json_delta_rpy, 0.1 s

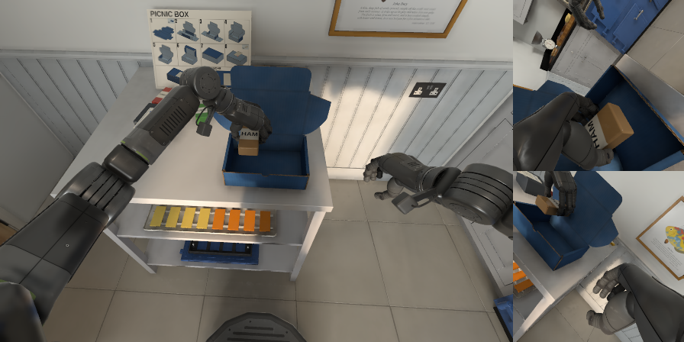R 417 -262 1002, 20 7 -98, 93 30 21, 29, tips 15 25 124, 21 69 125, 4 69 125, -12 69 122, -27 72 109. L 579 44 987, 26 0 -97, 2 100 0, 51, tips 14 -11 124, 21 -77 125, 4 -77 125, -13 -77 122, -28 -90 109. Base. Head 3 51. Camera 68 2 1474, 63 3 -78, 5 -100 0

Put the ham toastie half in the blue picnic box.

{"right": {"position": {"x": 0.1, "y": -0.4, "z": -0.1}}, "left": {"position": {"x": -0.1, "y": 0.0, "z": -16.1}, "grip": 0.38}}
